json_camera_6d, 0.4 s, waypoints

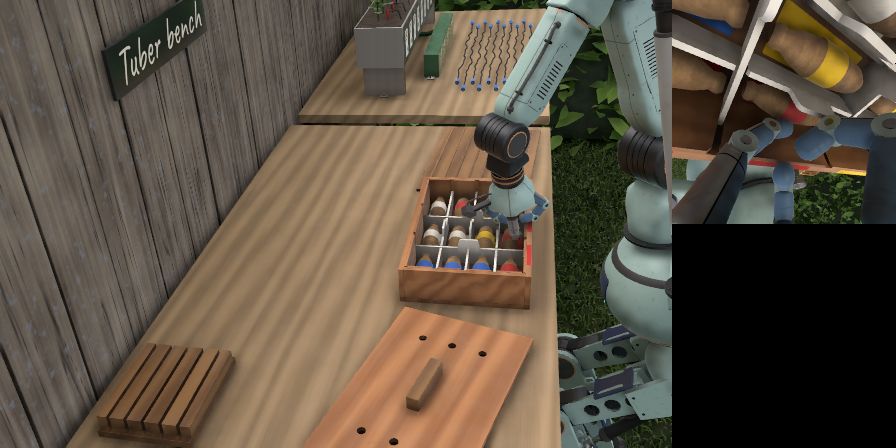R 364 18 1483, 27 69 67, 18 -72 67, 10, tips 0 1 146, 17 9 109, -16 9 108. Base. Camera 846, -9 -86 -50
{"arm": {"position": [0.364, 0.018, 1.483], "rotation": [-0.944, 0.060, 0.323, 0.182, -0.724, 0.666], "gripper": 0.010, "thumb": [0.000, 0.001, 0.146], "index": [0.017, 0.009, 0.109], "middle": [-0.016, 0.009, 0.108]}, "base": [0.000, 0.000, 0.000]}

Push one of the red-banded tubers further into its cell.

{"arm": {"position": [0.362, 0.015, 1.482], "rotation": [-0.945, 0.059, 0.322, 0.182, -0.724, 0.666], "gripper": 0.010, "thumb": [0.000, 0.000, 0.147], "index": [0.017, 0.009, 0.108], "middle": [-0.017, 0.009, 0.108]}, "base": [0.000, 0.000, 0.000]}
